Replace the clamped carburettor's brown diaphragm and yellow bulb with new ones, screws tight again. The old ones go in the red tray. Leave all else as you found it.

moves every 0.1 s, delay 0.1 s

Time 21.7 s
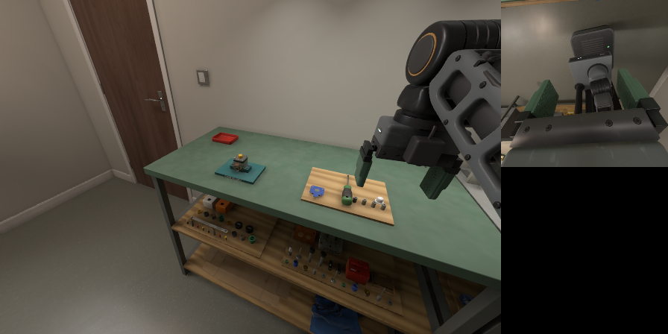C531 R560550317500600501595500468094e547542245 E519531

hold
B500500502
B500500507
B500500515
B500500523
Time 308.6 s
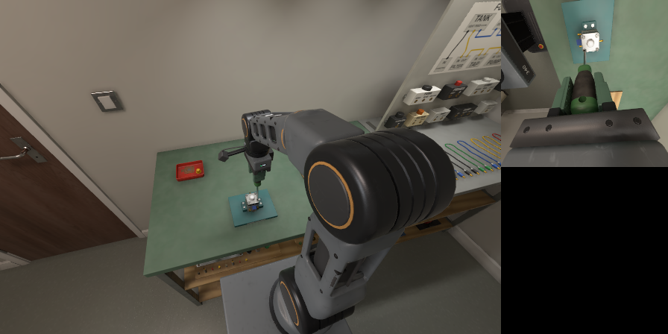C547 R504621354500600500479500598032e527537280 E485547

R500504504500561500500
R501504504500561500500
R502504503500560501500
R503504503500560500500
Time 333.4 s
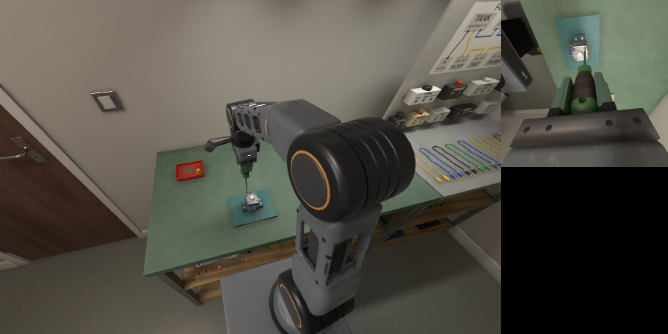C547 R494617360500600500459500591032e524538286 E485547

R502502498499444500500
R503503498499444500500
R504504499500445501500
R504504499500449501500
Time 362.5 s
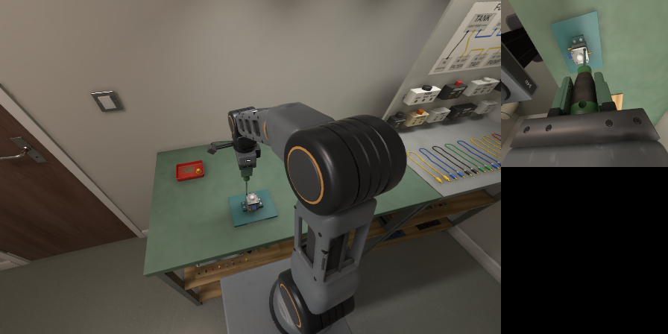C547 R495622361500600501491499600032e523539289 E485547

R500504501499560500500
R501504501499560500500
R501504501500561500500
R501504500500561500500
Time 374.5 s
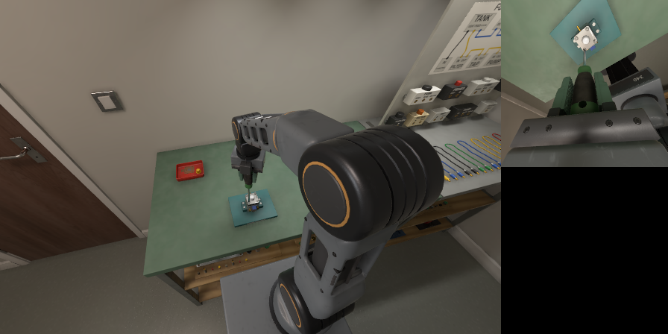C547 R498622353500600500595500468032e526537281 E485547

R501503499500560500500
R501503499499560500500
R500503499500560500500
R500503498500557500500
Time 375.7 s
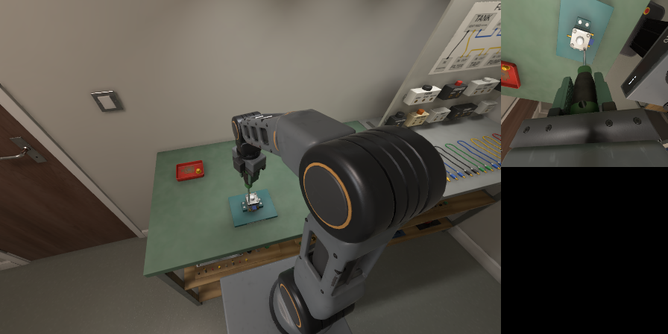C547 R498621352500600500574500433032e526537281 E485547

R499499500499441501500
R499500501500441500500
R499500501500440500500
R499500499500440500500
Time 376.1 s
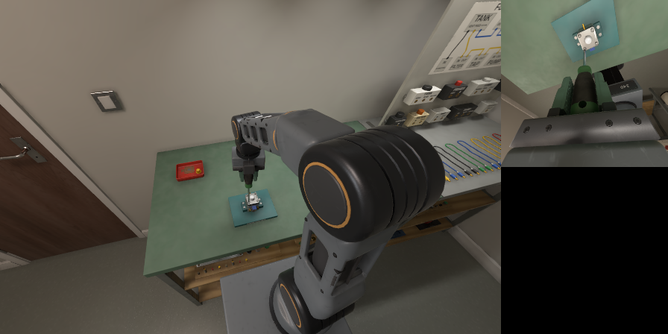C547 R497621353500600500599500515032e526537281 E485547

R499500499500441500500
R500500499500441500500
R500499500500441500500
R500499499500441500500
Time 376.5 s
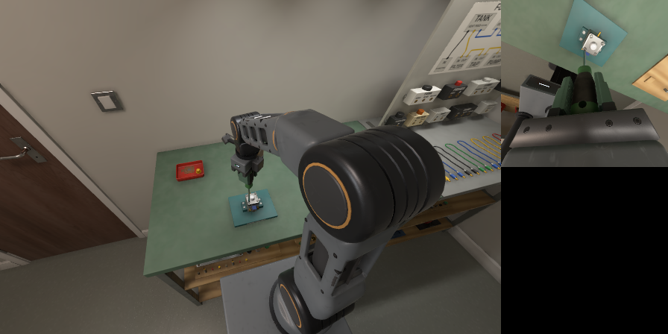C547 R497621352500600500551500586032e526537281 E485547

R499500499500440500500
R500500499500440500500
R500500499499441500500
R501499499499441500500
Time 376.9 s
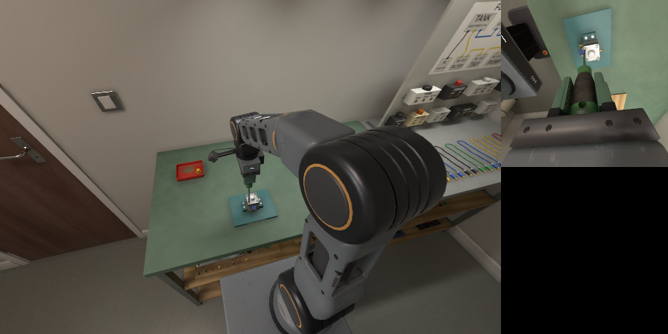C547 R497621352500600500465500594032e526537280 E485547

R501500499500440501500
R501500499500440501500
R501500499500441500500
R501500500500445500500
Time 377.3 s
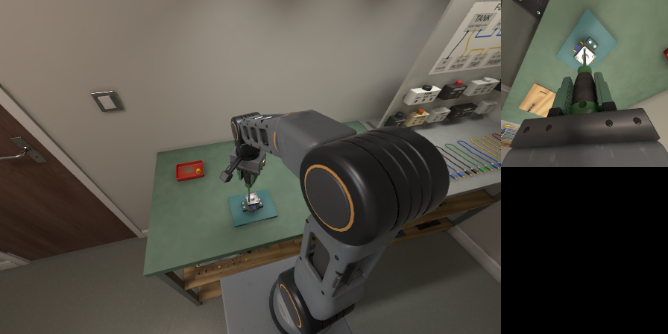C547 R497621352500600500405500532032e526537280 E485547

R501502500500465500500
R501504500
R500504500500498500500
hold
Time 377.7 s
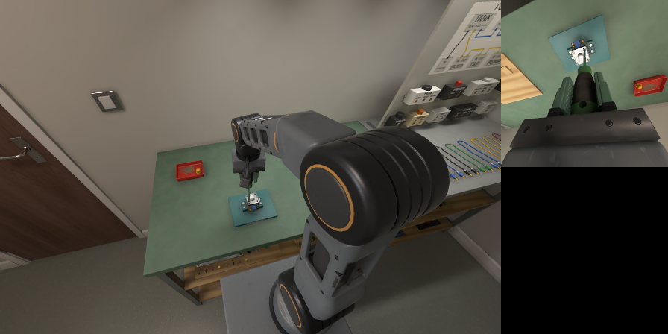C547 R497622352500600500400500491032e526537280 E485547

hold
R500503500500525500500
R500503500500550500500
R499503500500559500500
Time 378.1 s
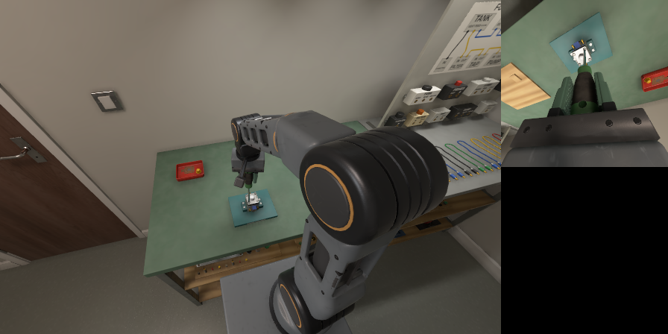C547 R497622352500600501401500515032e526537280 E485547

R499503500499560500500
R499503501499561499500
R500503501499561500500
R500503500500560500500
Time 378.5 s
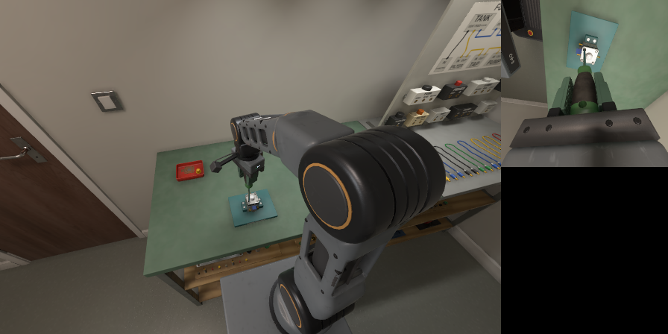C547 R497622352500600500449500586032e526537281 E485547

R500503500500560499500
R500503501499561499500
R501503501499561500500
R501503500500561500500
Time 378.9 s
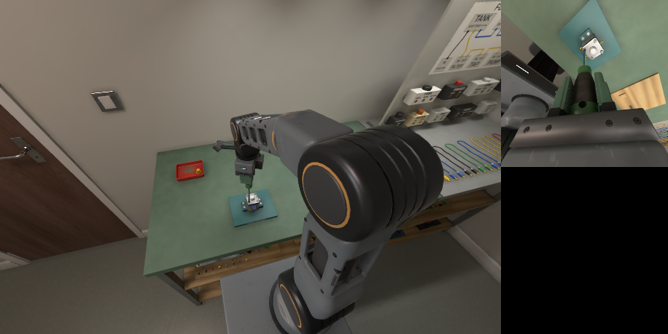C547 R497622353500600500534500594032e526537281 E485547

R501503500500560500500
R501503500499560500500
R501503500499561500500
R501503500499561500500
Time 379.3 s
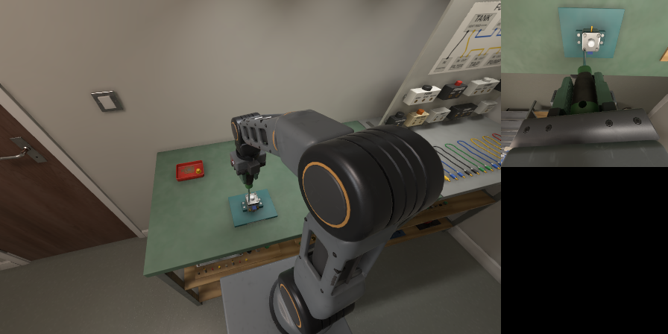C547 R497622353500600501594500533032e526537281 E485547

R501503500499560500500
R501503499500560500500
R501503499500561500500
R501503499500561500500
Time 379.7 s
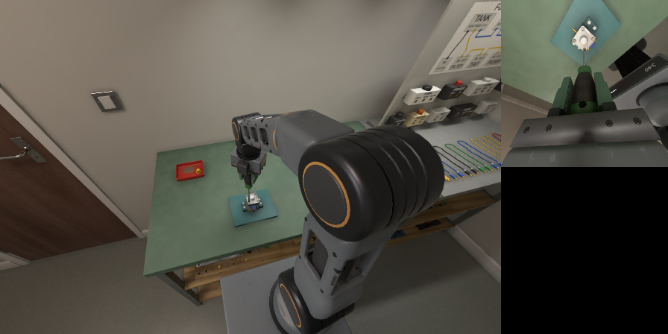C547 R498622353500600501585500448032e526537281 E485547

R501503499499561500500
R500503498500560500500
R500503498500556499500
R500500499500536500500
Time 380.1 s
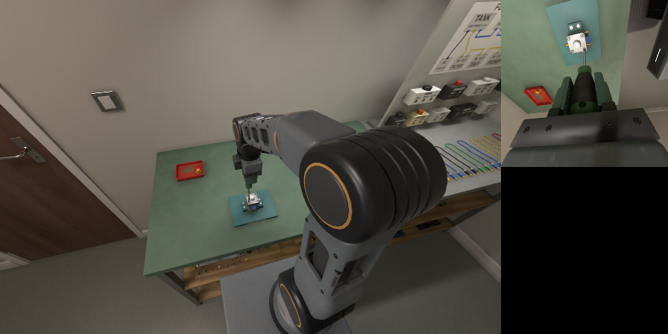C547 R498622352500600501514501401032e526537281 E485547

R500498500499510500500
R500497500499478500500
R500498500500454500500
R500499501500443500500
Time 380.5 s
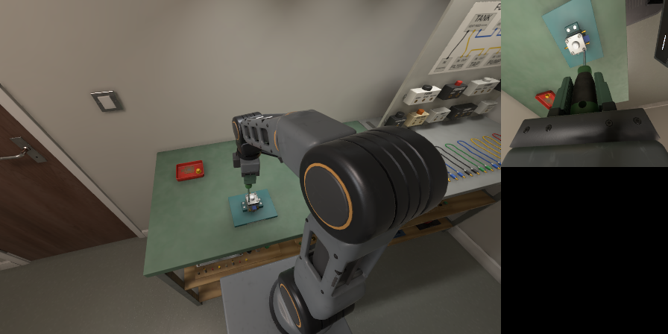C547 R498621352500600500517500402032e526537280 E485547

R500500501500441500500
R499500501500441500500
R499500501500441501500
R499500501499440500500
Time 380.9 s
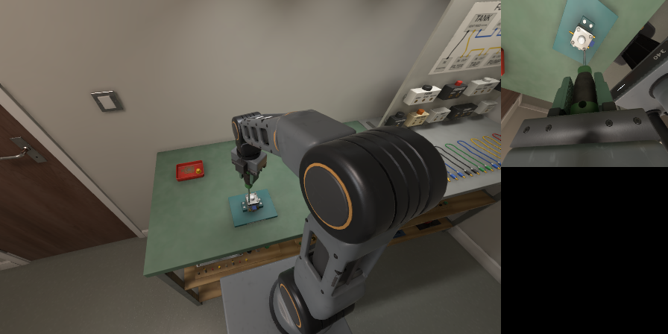C547 R498621352500600500587500450032e526537280 E485547

R499500501500440500500
R499500500500441500500
R499499499500441500500
R499499499500441500500
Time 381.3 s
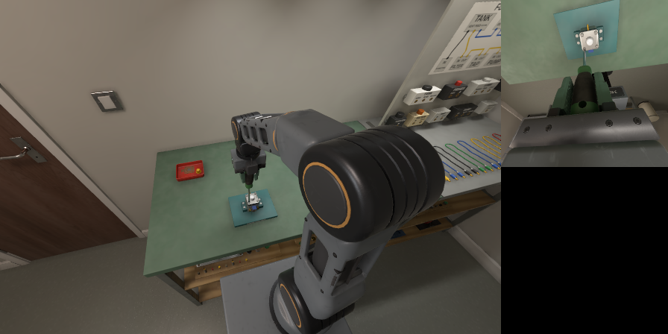C547 R497621353500600500593500536032e526537281 E485547

R499500500499441500500
R499500499499440500500
R500500499500440500500
R500500499500441501500
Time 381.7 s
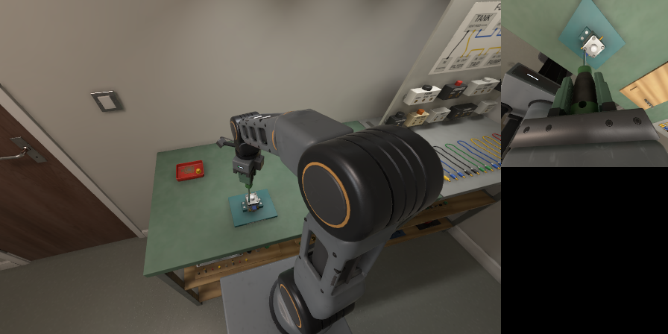C548 R497621352500600500530500595032e526537281 E485547

R500499499500441501500
R501499499500441500500
R501500499500440500500
R501500499500440500500
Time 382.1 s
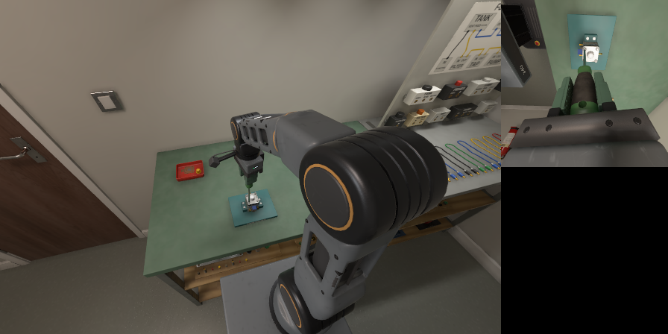C547 R497621352500600500446500584032e526537280 E485547

R501500499500441500500
R501500499500441500500
R501500500500444500500
R501502500500465500500
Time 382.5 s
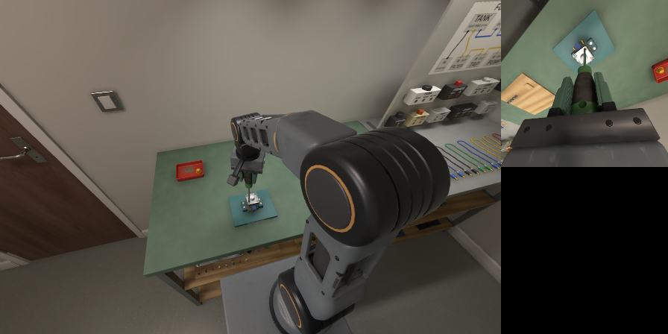C547 R497621351500600500401500511032e526537280 E485547

R500504500
R500504500499498500500
hold
hold
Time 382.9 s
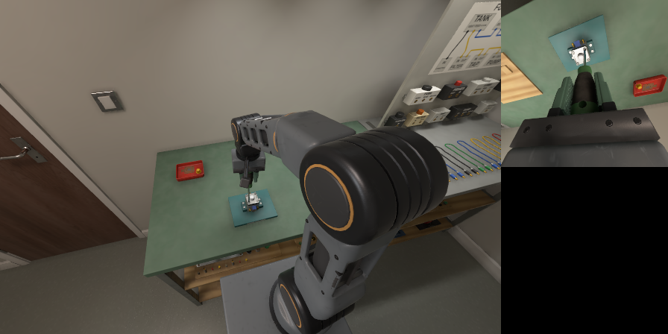C547 R497622352500600500400500490032e526537280 E485547

hold
R500504499500525500500
R499504500500550500500
R499503500500560500500
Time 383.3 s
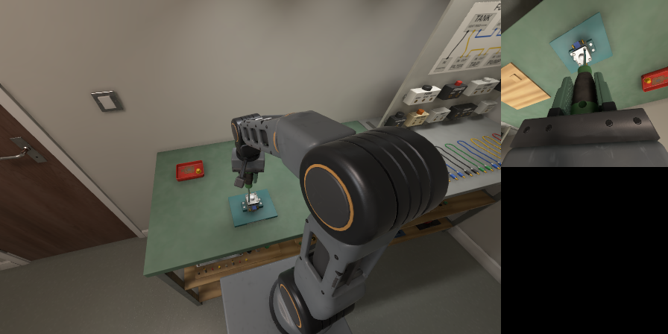C547 R497622352500600501401500514032e526537280 E485547

R499503500499560500500
R499503501500560500500
R499503501500560500500
R500503501500561500500
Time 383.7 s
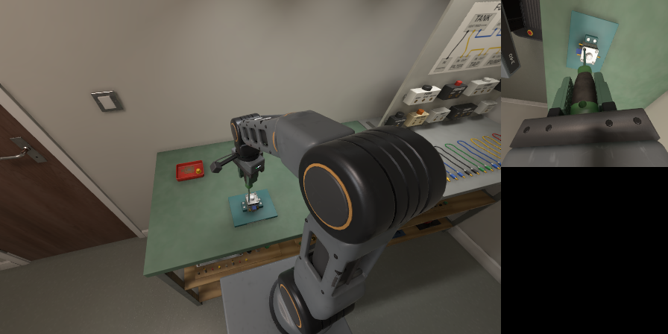C547 R497622352500600501448500586032e526537281 E485547

R500503501500561500500
R500503501500560500500
R500503501499560500500
R501503501499561500500
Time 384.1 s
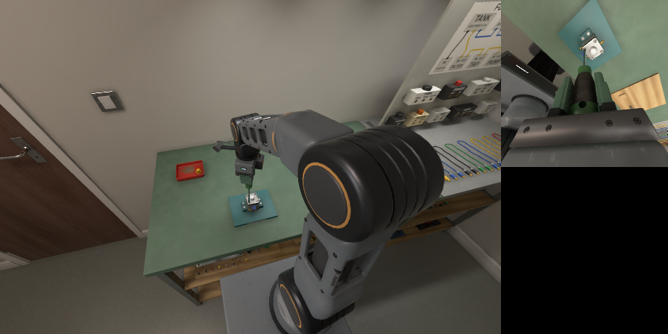C547 R497622352500600501534499594032e526537281 E485547

R501503501500561500500
R501503500500560500500
R501503500500560500500
R501503500499561500500
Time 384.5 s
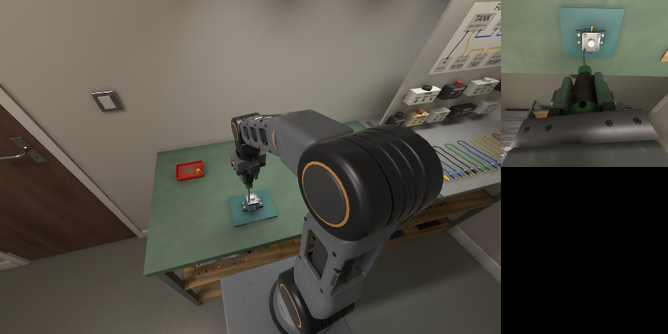C547 R497622353500600501594500533032e526537281 E485547

R501503500499561500500
R501503499500560500500
R501503499500560500500
R501503499500561500500
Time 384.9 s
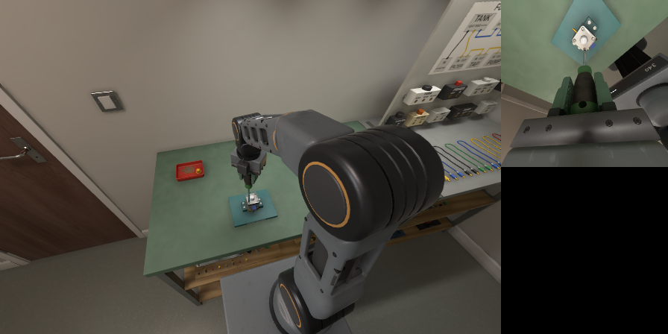C547 R498622353500600501585501448032e526537281 E485547

R501503499499561500500
R500503498500560500500
R500503498500556499500
R500500499499536500500
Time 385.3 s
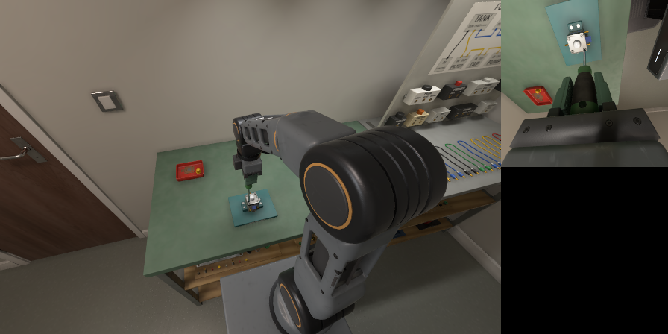C547 R498622352500600501514501401032e526537281 E485547

R500498500499510500500
R500497500500479500500
R500498500500454500500
R500499501499443500500
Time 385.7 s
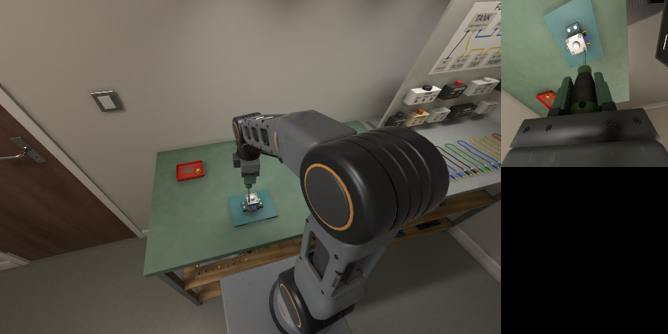C547 R498621352500600500517500401032e526537280 E485547

R499500502499441500500
R499500501500440500500
R499500500500440501500
R499499500500441501500
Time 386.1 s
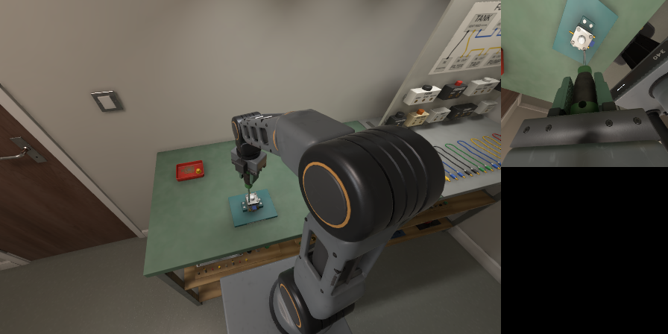C547 R498621352500600500587500451032e526537281 E485547

R499500501500441500500
R499500500500441500500
R499500500500440500500
R499499500500440500500
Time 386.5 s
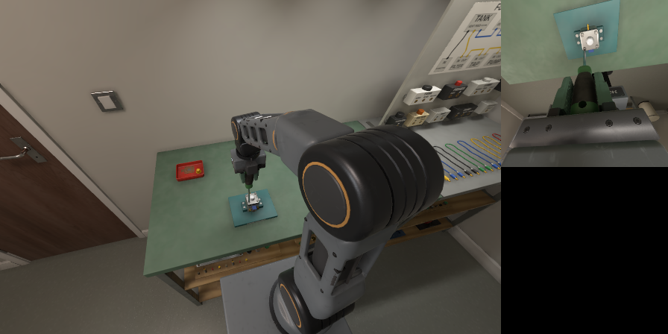C547 R497622353500600500593500536032e526537281 E485547

R499499499500441500500
R500500499500441500500
R500500499500441500500
R500500499499441500500
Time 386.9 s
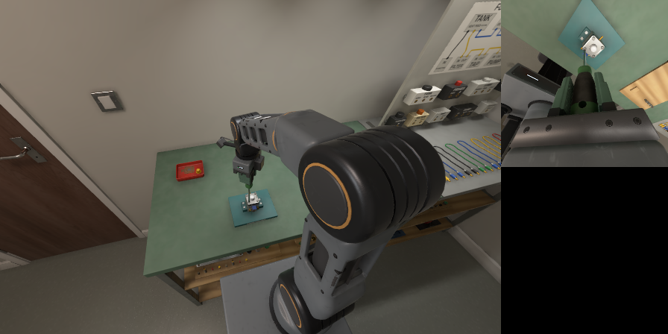C547 R497621352500600500531500595032e526537281 E485547

R500500499499440500500
R500500499500440501500
R501500499500441501500
R501499499500441500500
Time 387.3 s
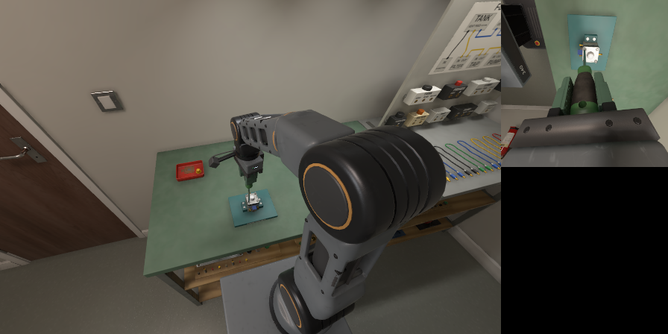C547 R497622352500600500445500584032e526537281 E485547

R501499499500440500500
R501500499500440500500
R501501500500445500500
R501503500500465500500
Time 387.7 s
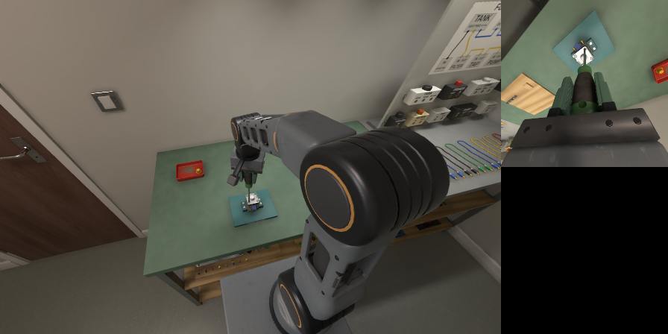C547 R497621352500600500401500511032e526537280 E485547

R501504500
hold
R500502500
hold
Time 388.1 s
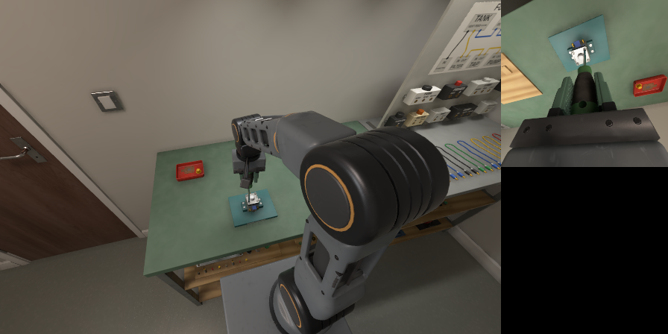C547 R498622352500600501400500491032e526537280 E485547

hold
R500503500499525500500
R499503500500549500500
R499504500500559500500
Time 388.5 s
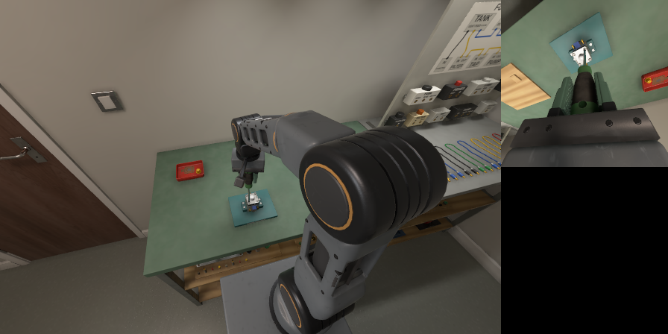C547 R497622352500600500401500515032e526537281 E485547

R499504500500560500500
R499504501499561500500
R499504501499561500500
R500504501500561500500
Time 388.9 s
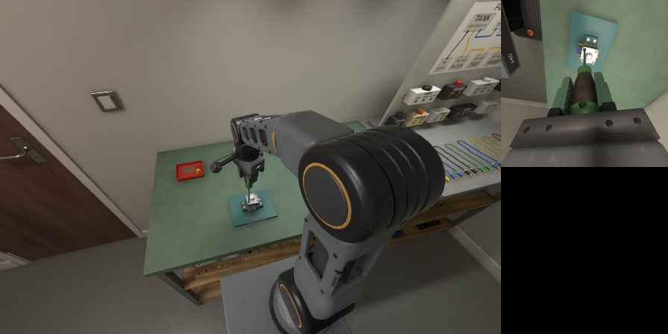C547 R497622352500600500449500586032e526537281 E485547

R500504500500560500500
R500504501500560500500
R500504501499561500500
R501504501499561500500
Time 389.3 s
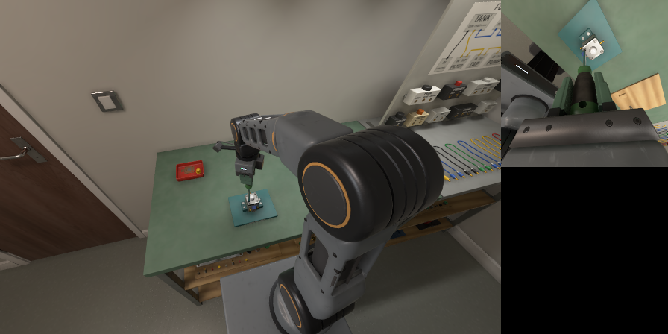C547 R497622353500600501534499594032e526537281 E485547

R501504500500560500500
R501504500500560500500
R501504500499561499500
R501504500499561500500
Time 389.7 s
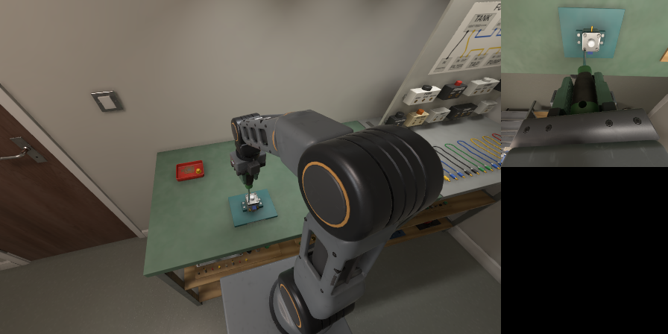C547 R497622353500600501594500533032e526537281 E485547

R502504499500561500500
R501504499500561500500
R501504499499560499500
R501504499499560499500
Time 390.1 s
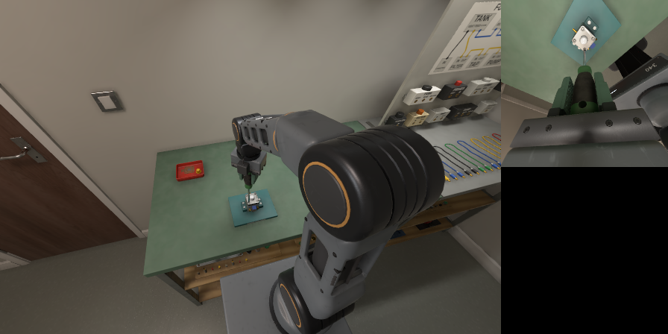C547 R498622353500600501585500447032e526537281 E485547

R501504499500561500500
R501504498500561500500
R500503499500556500500
R500501499499536499500
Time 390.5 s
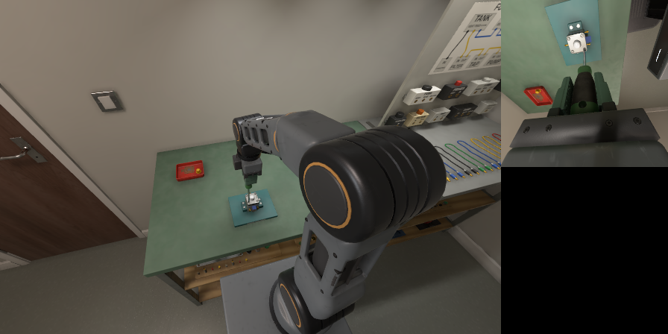C547 R498622352500600501514501401032e526537281 E485547

R500498499499510499500
R500497500500478500500
R500498500500454500500
R500499501500443500500
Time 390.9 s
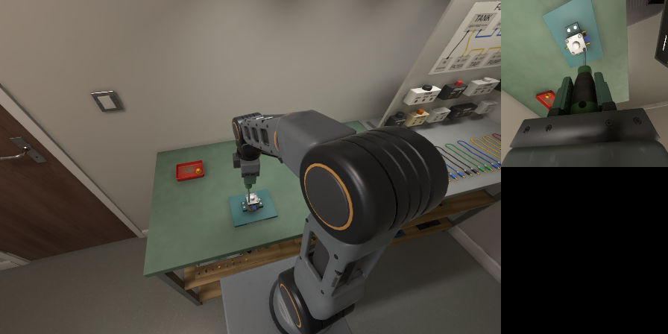C547 R498622352500600500517500402032e526537280 E485547

R499500501499441500500
R499500501499441500500
R499500501500441501500
R499500501500441501500
